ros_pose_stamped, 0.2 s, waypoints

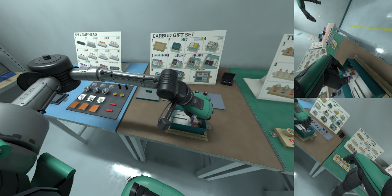R 302 -422 235, 0 0 -100, 98 21 0, 96, tips 15 -12 123, 21 106 124, 4 106 125, -13 107 122, -28 104 102. L 436 -43 76, 40 -4 -92, 6 100 -2, 6, tips 15 -32 125, 15 -62 125, 6 -44 74, -10 -39 65, -22 -40 58. Base. Camera 169 32 427, 63 30 -72, 36 -93 -7
right_pose: {position: {x: 0.3018, y: -0.4219, z: 0.2351}, orientation: {x: 0.627, y: 0.779, z: 0.000, w: 0.000}}
right_gripper: {position: 0.0960}
right_thumb: {thumb_x: 0.0151, thumb_y: -0.0121, thumb_z: 0.1231}
right_index: {index_x: 0.0211, index_y: 0.1057, index_z: 0.1242}
right_middle: {middle_x: 0.0040, middle_y: 0.1064, middle_z: 0.1253}
right_ring: {ring_x: -0.0125, ring_y: 0.1068, ring_z: 0.1216}
right_little: {little_x: -0.0281, little_y: 0.1044, little_z: 0.1022}
left_pose: {position: {x: 0.4358, y: -0.0432, z: 0.0764}, orientation: {x: 0.029, y: 0.978, z: -0.014, w: 0.205}}
left_gripper: {position: 0.0061}
left_thumb: {thumb_x: 0.0146, thumb_y: -0.0315, thumb_z: 0.1245}
left_index: {index_x: 0.0154, index_y: -0.0616, index_z: 0.1251}
left_middle: {middle_x: 0.0062, middle_y: -0.0436, middle_z: 0.0744}
left_ring: {ring_x: -0.0096, ring_y: -0.0391, ring_z: 0.0652}
left_little: {little_x: -0.0219, little_y: -0.0397, little_z: 0.0583}
base: {forward: 0.0000, left: 0.0000, turn_left: 0.000}

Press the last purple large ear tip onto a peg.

right_pose: {position: {x: 0.3028, y: -0.4215, z: 0.2350}, orientation: {x: 0.627, y: 0.779, z: 0.000, w: 0.001}}
right_thumb: {thumb_x: 0.0149, thumb_y: -0.0120, thumb_z: 0.1231}
right_index: {index_x: 0.0211, index_y: 0.1056, index_z: 0.1243}
right_middle: {middle_x: 0.0039, middle_y: 0.1063, middle_z: 0.1253}
right_ring: {ring_x: -0.0126, ring_y: 0.1067, ring_z: 0.1216}
right_little: {little_x: -0.0282, little_y: 0.1043, little_z: 0.1022}
left_pose: {position: {x: 0.4430, y: -0.0411, z: 0.0774}, orientation: {x: 0.071, y: 0.960, z: -0.031, w: 0.269}}
left_gripper: {position: 0.0059}
left_thumb: {thumb_x: 0.0145, thumb_y: -0.0323, thumb_z: 0.1242}
left_index: {index_x: 0.0151, index_y: -0.0616, index_z: 0.1255}
left_middle: {middle_x: 0.0062, middle_y: -0.0435, middle_z: 0.0743}
left_ring: {ring_x: -0.0097, ring_y: -0.0396, ring_z: 0.0661}
left_little: {little_x: -0.0214, little_y: -0.0393, little_z: 0.0591}
base: {forward: -0.0002, left: -0.0003, turn_left: 0.001}
